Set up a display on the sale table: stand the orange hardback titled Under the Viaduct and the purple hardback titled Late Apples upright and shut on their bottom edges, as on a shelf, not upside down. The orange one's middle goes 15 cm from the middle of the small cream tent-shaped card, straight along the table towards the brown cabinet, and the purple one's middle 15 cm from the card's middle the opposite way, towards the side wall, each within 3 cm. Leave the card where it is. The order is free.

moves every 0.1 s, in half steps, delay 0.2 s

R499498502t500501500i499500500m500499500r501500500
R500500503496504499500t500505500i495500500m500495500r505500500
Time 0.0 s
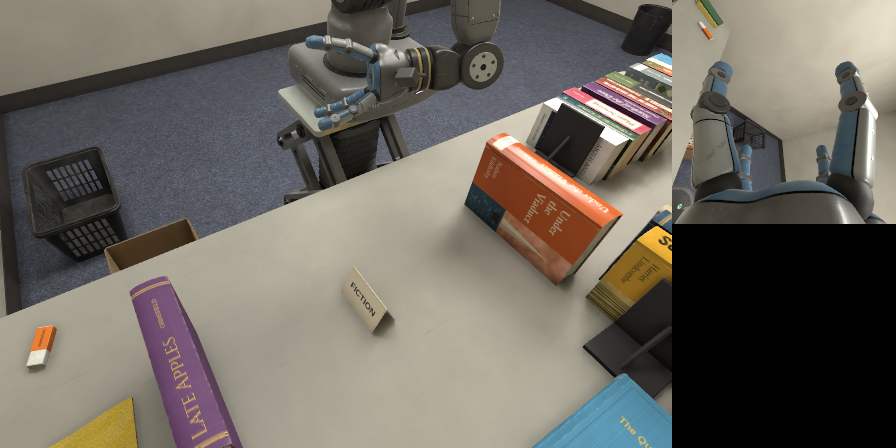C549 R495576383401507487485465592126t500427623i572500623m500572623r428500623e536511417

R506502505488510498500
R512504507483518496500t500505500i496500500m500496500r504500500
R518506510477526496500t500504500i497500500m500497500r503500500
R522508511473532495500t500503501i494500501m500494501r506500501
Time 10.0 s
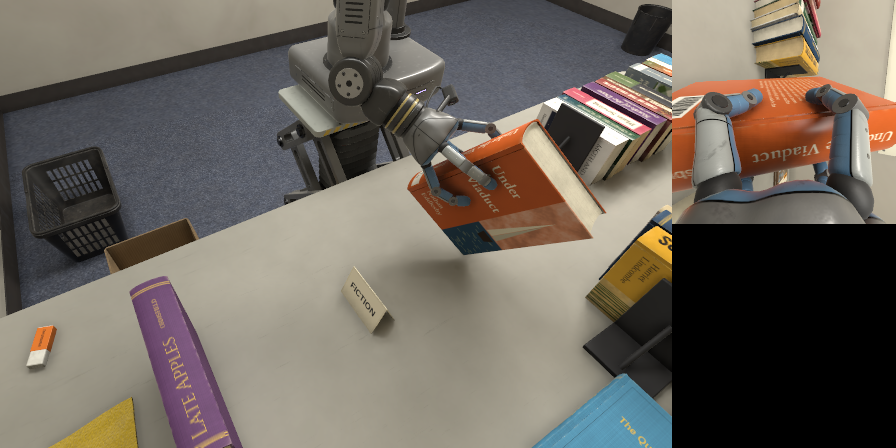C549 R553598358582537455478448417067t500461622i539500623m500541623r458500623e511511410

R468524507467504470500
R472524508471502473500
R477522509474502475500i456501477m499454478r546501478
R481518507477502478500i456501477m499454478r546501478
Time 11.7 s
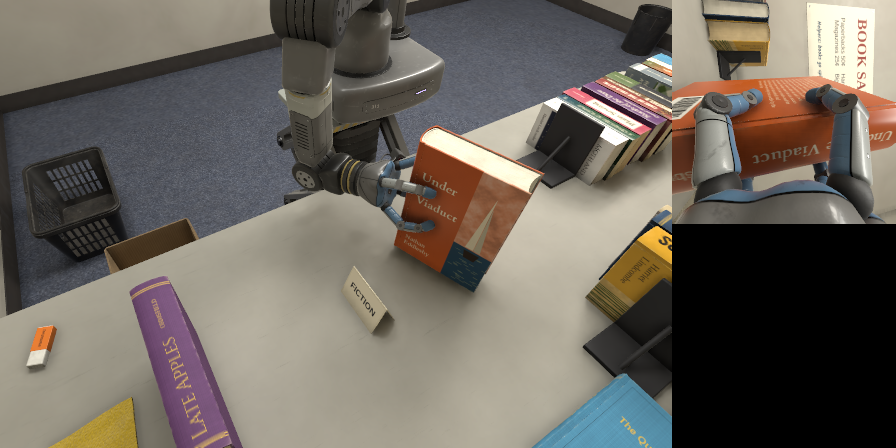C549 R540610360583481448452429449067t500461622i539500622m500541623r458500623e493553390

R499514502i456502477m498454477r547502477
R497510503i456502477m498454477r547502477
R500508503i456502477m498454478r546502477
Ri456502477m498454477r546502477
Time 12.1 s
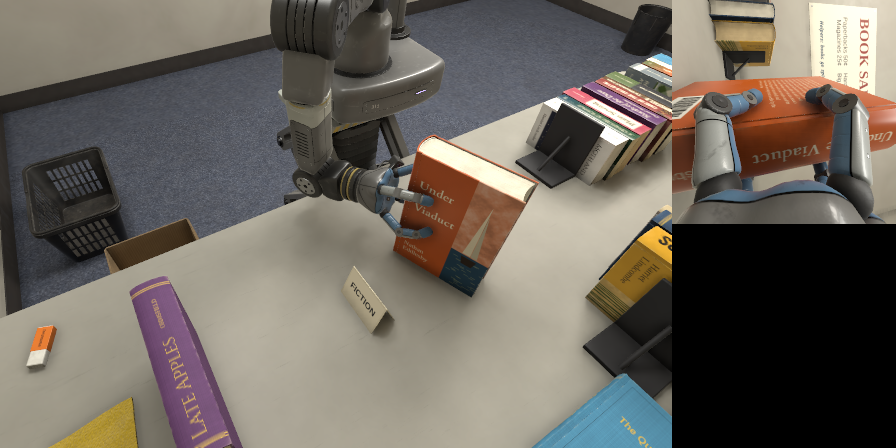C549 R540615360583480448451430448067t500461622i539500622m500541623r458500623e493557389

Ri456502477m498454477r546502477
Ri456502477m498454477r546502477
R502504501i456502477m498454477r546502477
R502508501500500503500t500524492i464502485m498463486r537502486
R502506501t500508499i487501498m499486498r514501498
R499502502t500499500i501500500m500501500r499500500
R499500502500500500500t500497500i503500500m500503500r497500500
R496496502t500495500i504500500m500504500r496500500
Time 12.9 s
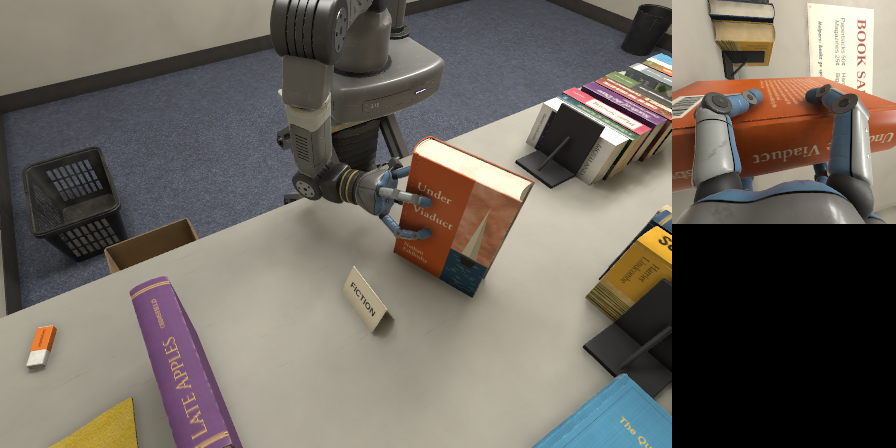C549 R540615360583479448450430449068t500461622i539500622m500542623r458500623e493559389

R485488511t500483500i518500500m500516500r484500500
R471480523t500470499i531500499m500529499r471500499
R457472532t500478499i527500498m500521499r479500499
R446466536502500501500t500488500i513500499m500510499r490500499
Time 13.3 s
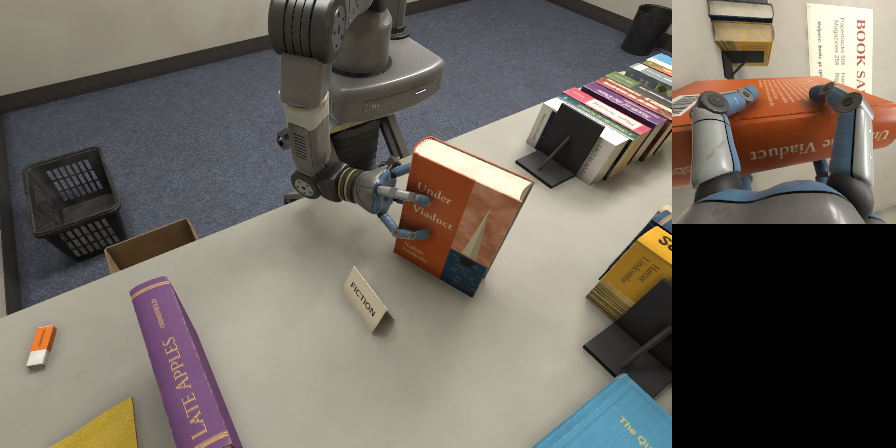C549 R539614361583479448450430449081t500454623i545500623m500548623r452500623e492558390

R425464521506504508500i501500500
R408462498514508514500t500501501
R401462472520512519500i498500501m500499500
R402466455522514524500
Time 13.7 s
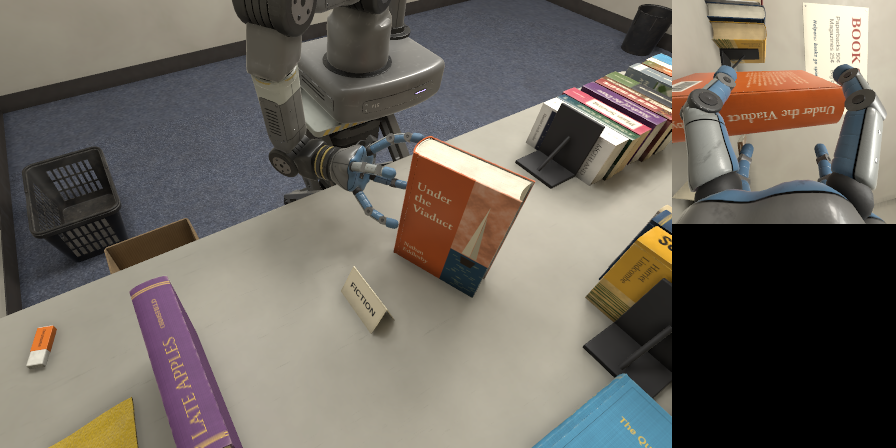C549 R527608367582482446451430448123t500432623i569500622m500568623r433500623e479549397

R402468442524518528500
R406470437527520527500
R406470435527520527500
R407470433525520526500
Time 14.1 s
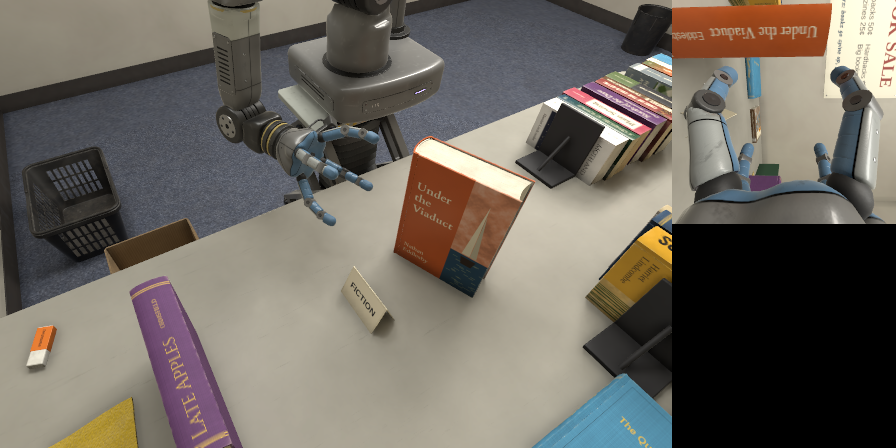C549 R505601358577506437458431441120t500433623i567500623m500566623r433500623e473532409

R410470433524520528500
R410472433525520529500
R414474434525522529500
R419474435523524529500
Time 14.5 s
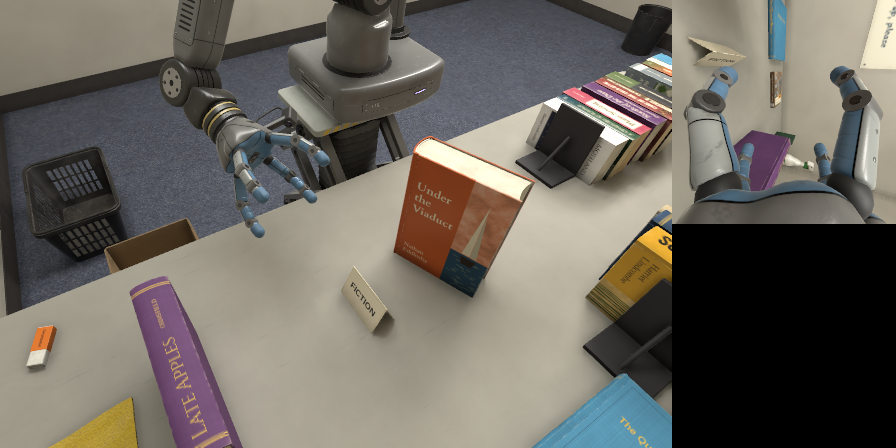C549 R483596344563534431462436434120t500433623i567500623m500566623r433500623e476522414

R426478439521522528500
R435484443519520524500
R444488448515518523500
R450490453512516520500
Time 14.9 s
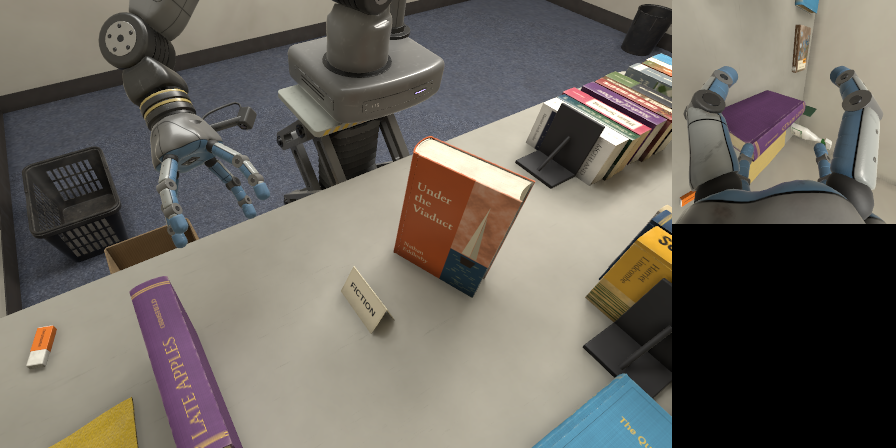C549 R464591330542558431464441428120t500433623i567500623m500566623r433500623e478522413

R460494461512514517500
R466496469510514516500
R474496475507512514500
R480496481505508509500
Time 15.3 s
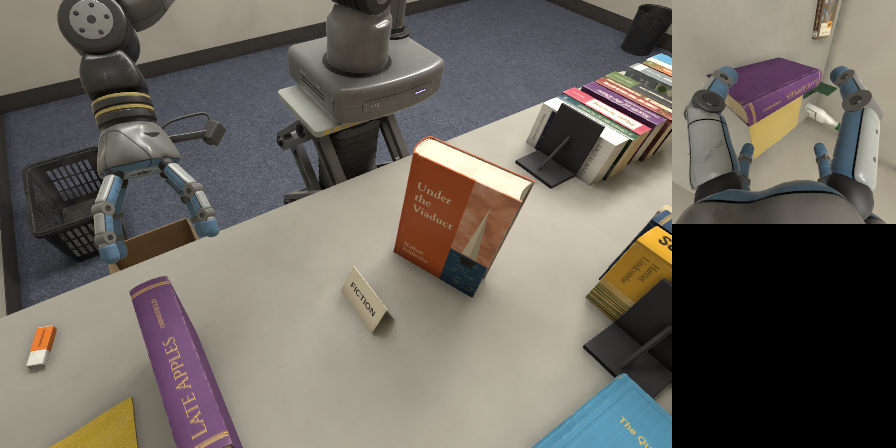C549 R452590320524571434464443426120t500433623i567500623m500566623r433500623e478527409

R489496491
R498498499499502502500
hold
hold
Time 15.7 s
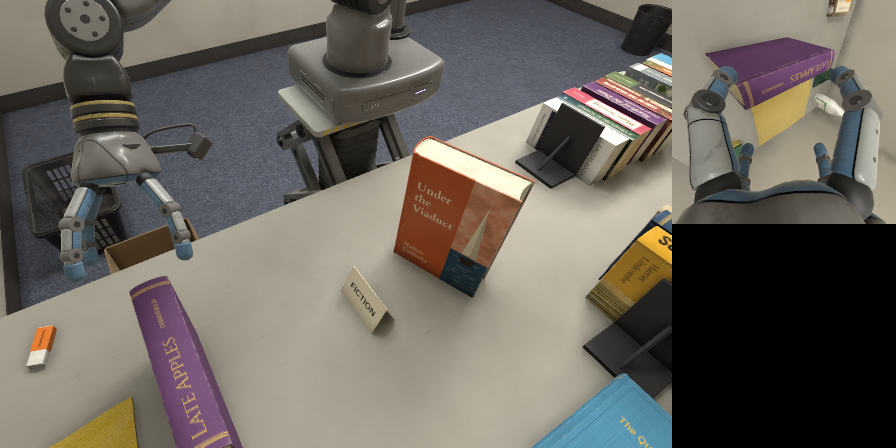C549 R447589316515575436463444426120t500433623i567500623m500566623r433500623e478531406

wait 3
R500498503
hold
hold
R501514496t500504500i495500500m500495500r505500500
R505532488
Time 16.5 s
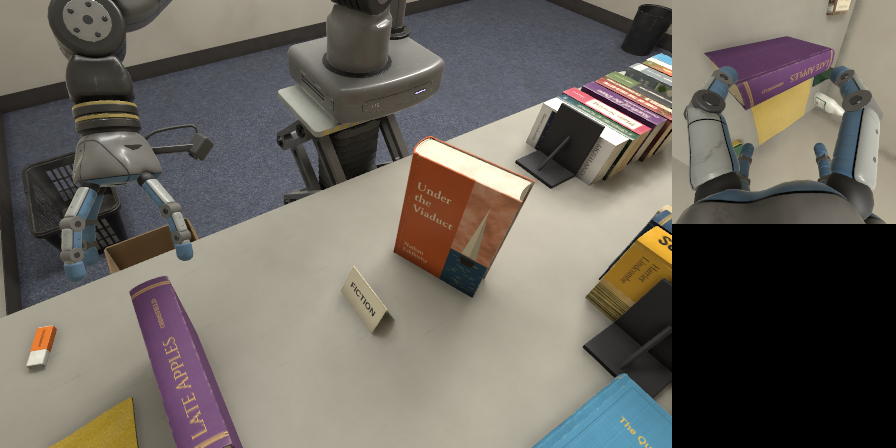C549 R447589316514575435463443427120t500433623i567500623m500566623r433500623e478530406

R507546482t500504500m500495500r505500500
R505554481t500503500i496500500m500495500r505500500
R507558482i496500500m500495500r505500500
R511558483t500502500i496500500m500495500r505500500
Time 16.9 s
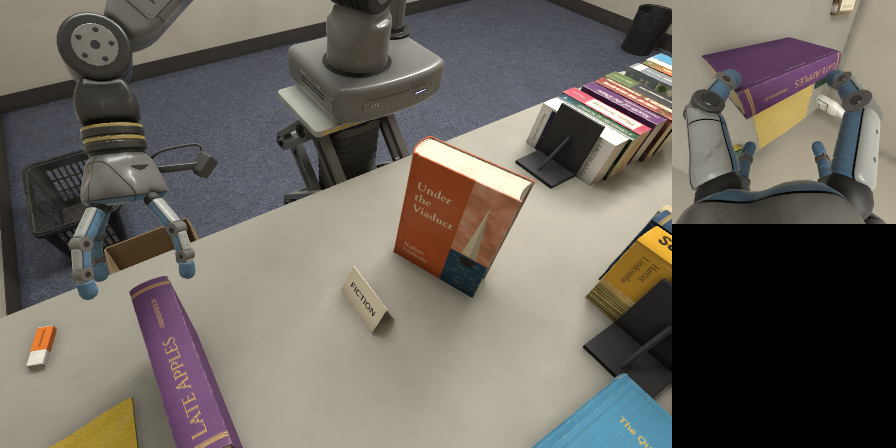C549 R448594314514575435463443427113t500436623i563500623m500562623r437500623e478534404

R511552483500500500500t500503500i496500500m500495500r505500500
R509546486t500503500i496500500m500495500r505500500
R506540490t500504500i496500500m500495500r505500500
R505532491t500504500i495500500m500495500r505500500
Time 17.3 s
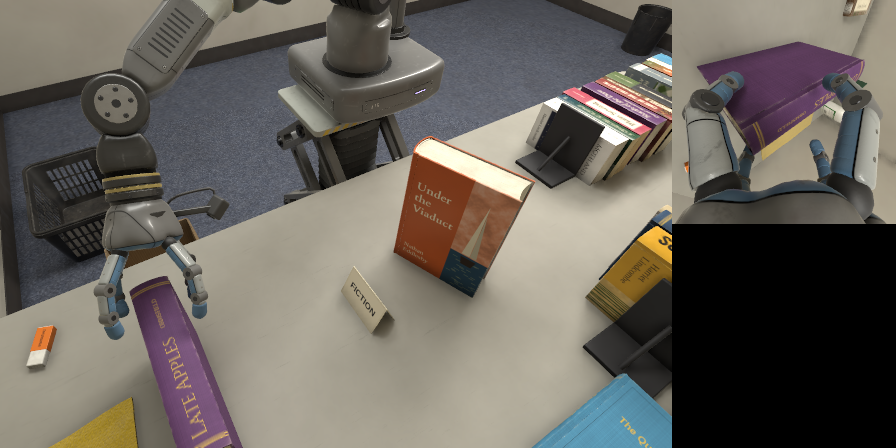C549 R450609309515575435463443426103t500440623i558500623m500556623r443500623e477544400

R506524492t500504500i495500500m500495500r505500500
R505516494t500504500i495500500m500495500r505500500
R501508498t500504500i495500500m500495500r505500500
Rt500504500i495500500m500495500r505500500
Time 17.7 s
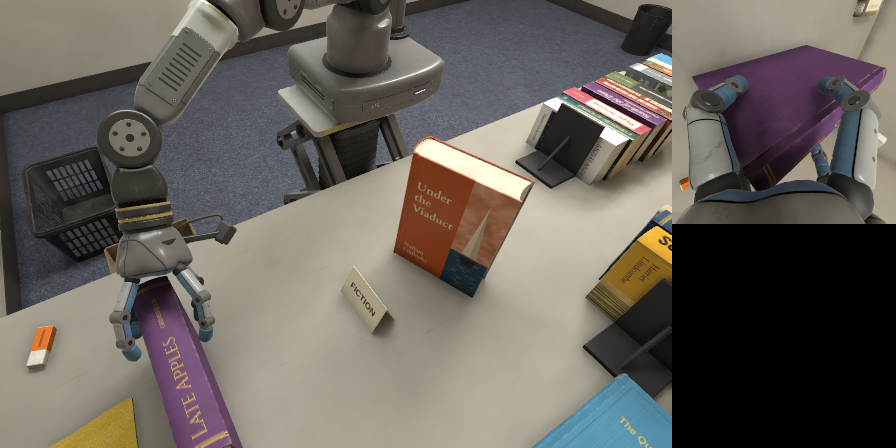C549 R451617306514575435463443426093t500444623i553500623m500551623r449500623e477551397

Rt500504500i495500500m500495500r505500500
Rt500504500i495500500m500495500r505500500
R502496501t500504500i495500500m500495500r505500500
Rt500504500i495500500m500495500r505500500
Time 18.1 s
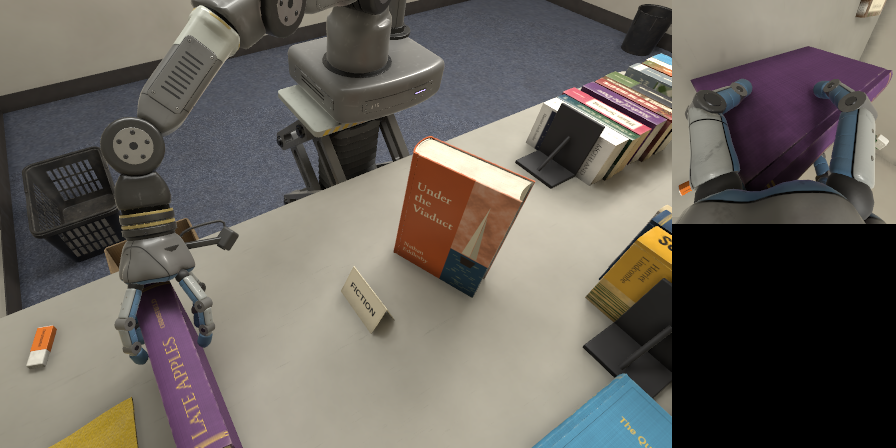C549 R451618306514575435463443426082t500450623i547500623m500545623r455500623e477552397

Rt500504500i495500500m500495500r499500500
Rt500505500i495500500m500495500r499500500
Rt500505500i500500499m500499500
Rt500505500i501500500
Rt500502500
Rt500513497i479500496m500480495r520500496
Rt500526492i462500487m500462485r538500487
Rt500535485i452500475m500452473r547500477
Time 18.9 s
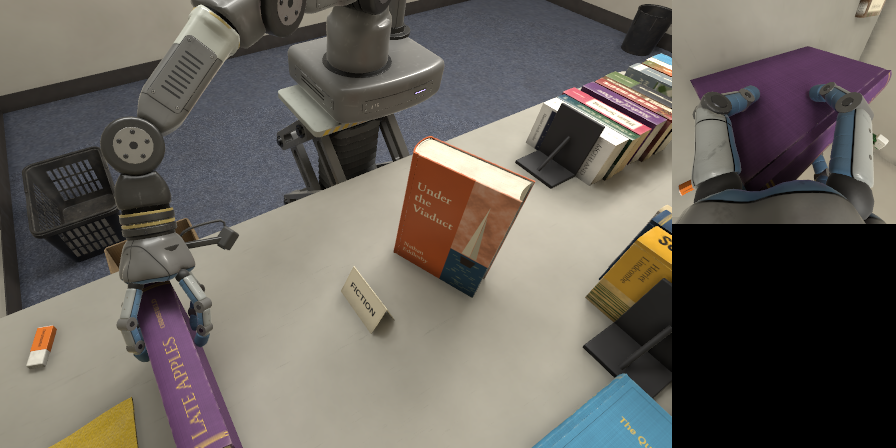C549 R451618306514575435463443426070t500458623i544500623m500540623r456500623e478552397

Rt500533486i454500476m500454474r543500479
Rt500532487i453500476
hold
hold
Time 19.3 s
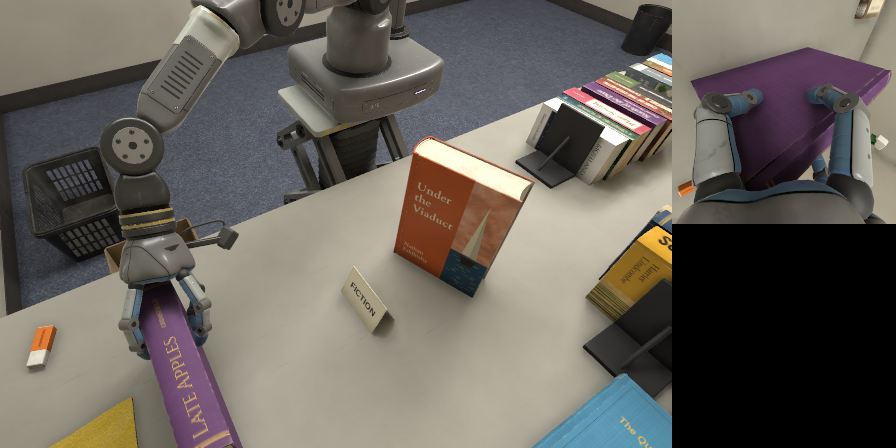C549 R451618306515575435463444426062t500461622i540500623m500537623r463500622e477552397

hold
R497496500
hold
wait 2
R502484504496502502500
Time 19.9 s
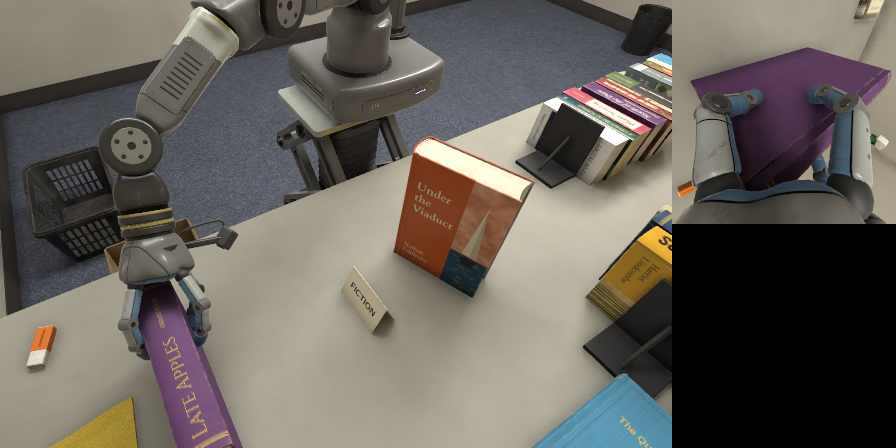C549 R451618306516575435463444426062t500461622i540500623m500537623r463500622e477553397

R505474509493504499500
R509468518493506496500i454501475m501456475r541501480
R515468528493508496500i455501475m501455474r541501480
R528472541493512496500i455501476m501456475r540501482
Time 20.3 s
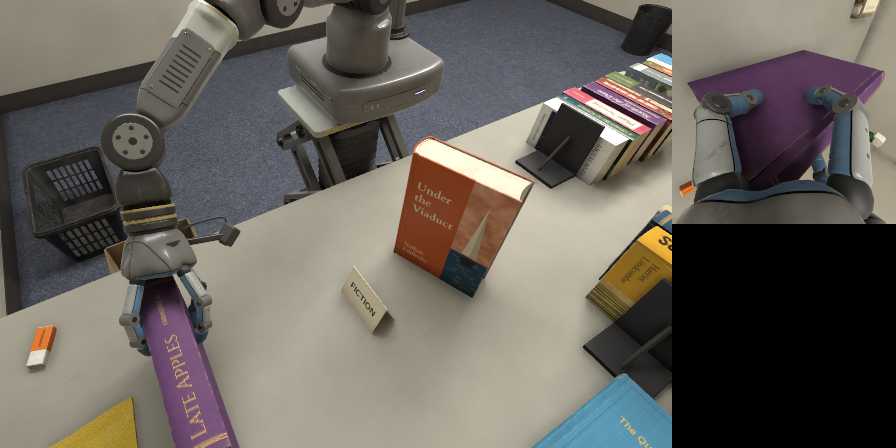C549 R452617307515573434461443428062t500461622i539500623m500537623r463500621e478549398

R535474555494514495500i455501476m501456475r540501482
R537482559497514495500i455501475m501456474r540501481
R533490554498514496500i455501475m502455474r540501481
R531498547500514497500i455501475m502456474r540501481
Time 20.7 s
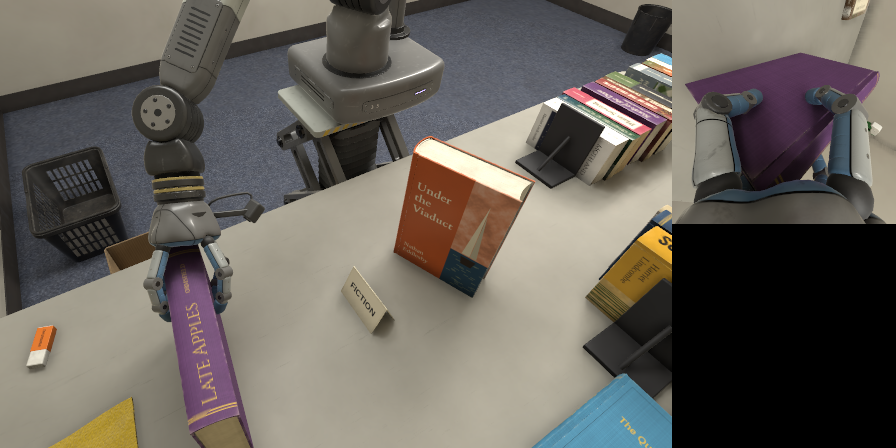C549 R458613316510571431454442433062t500461622i539500623m500537623r464500621e481533402

R526500540501512498500i455501475m502456474r540501481
R522504534503508500500i455501476m502456475r540502482
R515508523503506500500i455501476m502456475r540502482
R510508513501504498500i455501475m502456474r540502481
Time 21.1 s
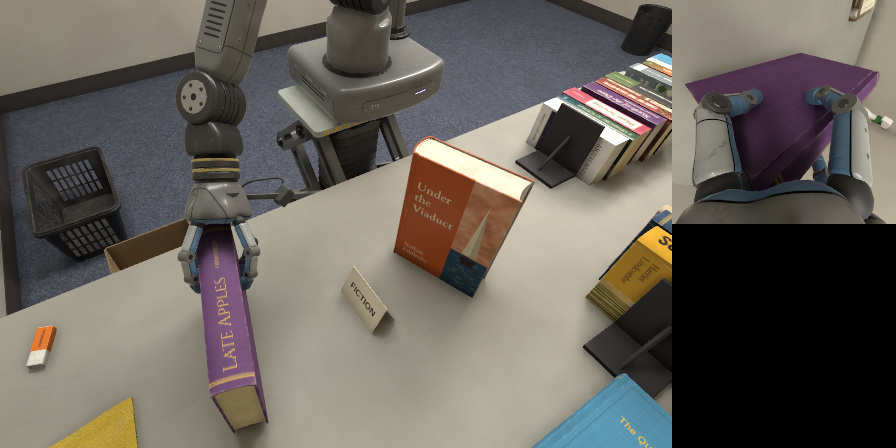C549 R465615326503574433447444436062t500461622i538500623m500537623r464500621e486524406

R505508509503502500500i455502475m502456474r540502481
Ri455502475m502456475r540502481
Ri455502475m502456475r540502481
Ri455502475m502456475r540502481
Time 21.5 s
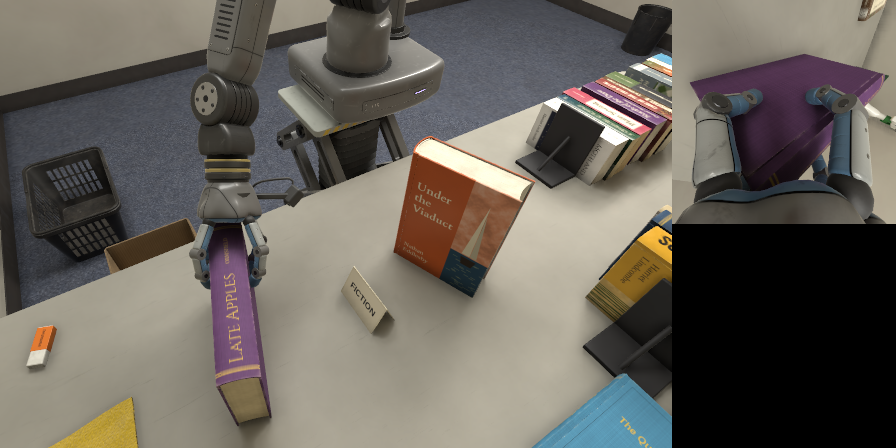C549 R466617328502575434445446436062t500461622i539500623m500536622r464500621e487523406

R502500501i455502475m502456475r540502481
R502504501t500525492i464502484m502464484r531502488
R502502501t500509498i486501497m501486497r512501498
R502498501502500501500t500499500i501500500m500501500r499500500
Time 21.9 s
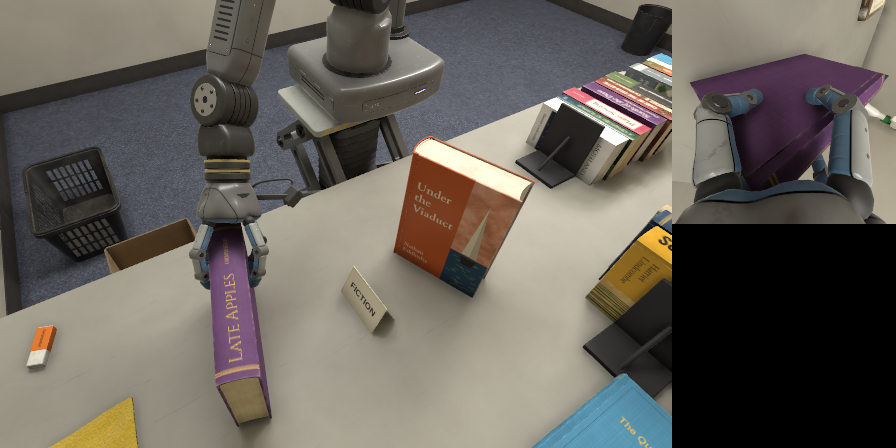C549 R466617328502575434445445437062t500461622i539500623m500536622r464500621e487523406

R500496503t500497500i503500500m500503500r497500500
R500492503t500496500i505500500m500504500r496500500
R499484507500500500500t500484500i517500500m500519500r483500500
R501478511t500479499i521500499m500523499r478500500
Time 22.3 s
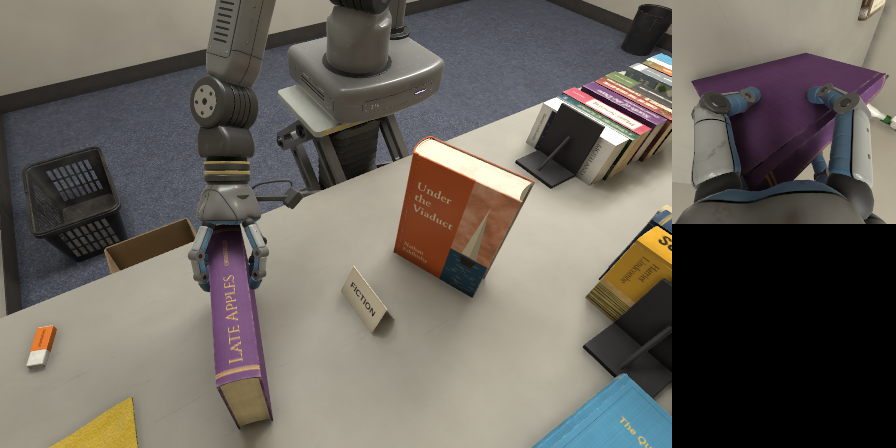C549 R466618328502575434445445437067t500459623i541500623m500539623r461500622e487524405

R500470513502500501500t500486500i514500500m500521499r481500500
R500466513506500502500t500496500m500507499r492500500
R502472510510500503500i499500500m500499500r500500501
R505478504513502503500i499500500
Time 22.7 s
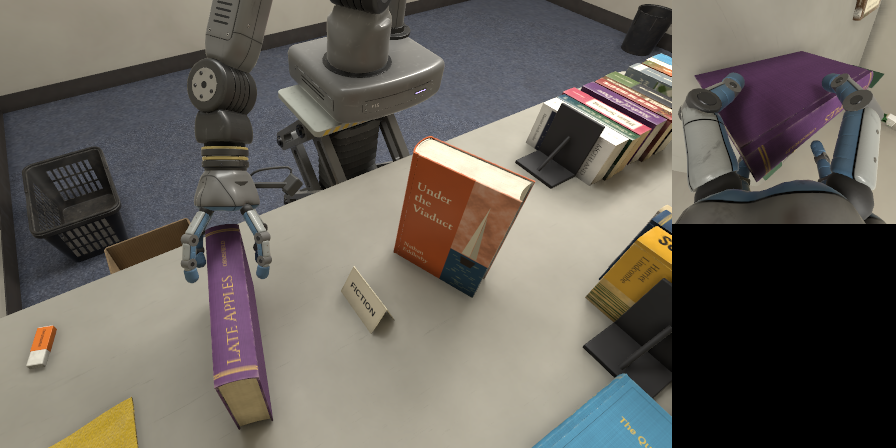C549 R466612330501575434445446436108t500440622i559500623m500561623r441500623e488520408

R503484500513502503500
R501488496513502506500r501500500
R504494493513500506500
R503498490516502506500
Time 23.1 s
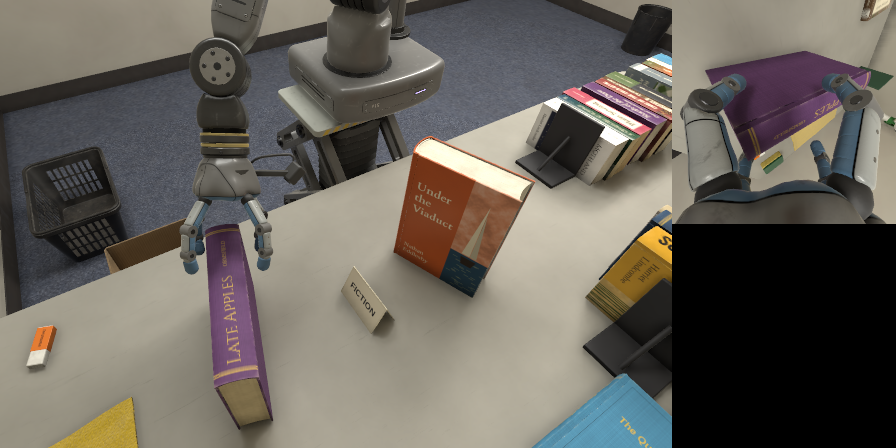C549 R467608330499581442446450432104t500442623i558500623m500559623r442500624e491517410

R504504485519502505500
R505506478522502508500
R507512467525504511500
R507514457527504512500
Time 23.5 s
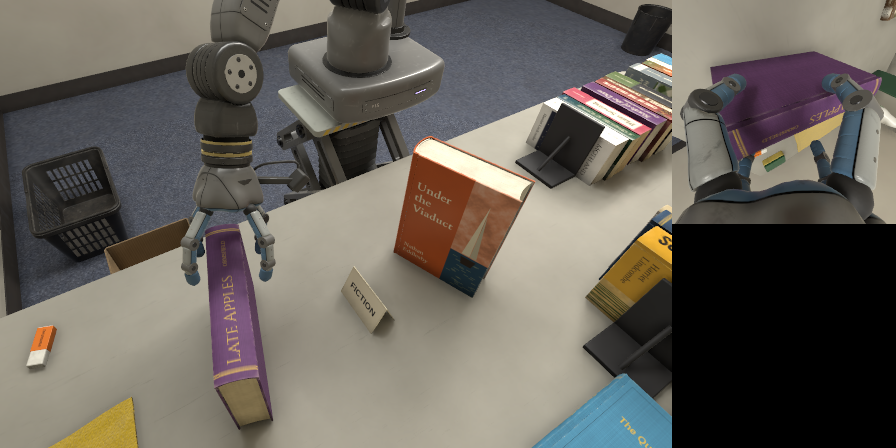C549 R467609327495588453448457426103t500442623i558500623m500558623r442500623e493519407

R506516458525504511500
R505516465518504507500
R504510480507502504500
R501502493502500501500
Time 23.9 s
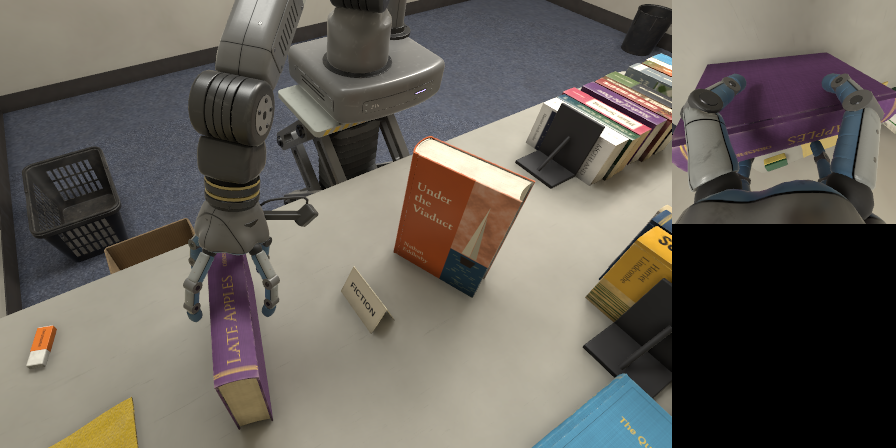C549 R469613319487595471448468420103t500442623i558500623m500558623r442500623e495531397

hold
hold
hold
hold
R502504491502500501500t500505500i495500500m500494500r505500500
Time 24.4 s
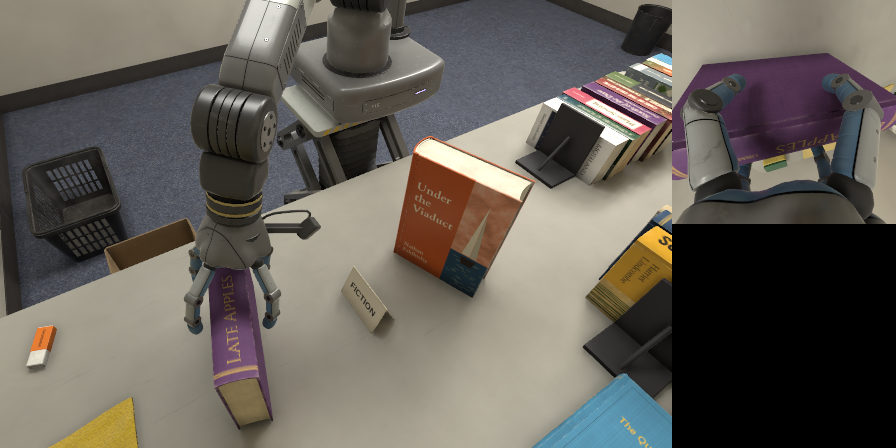C549 R469614317486595473448469420103t500442623i558500623m500558623r442500623e496537394

R504512480503500503500
R502514478503500503500i495500500m500494500
R503512484t500502500i495500500m500494500r505500500
R501506493t500502500i494500500m500494500r505500500
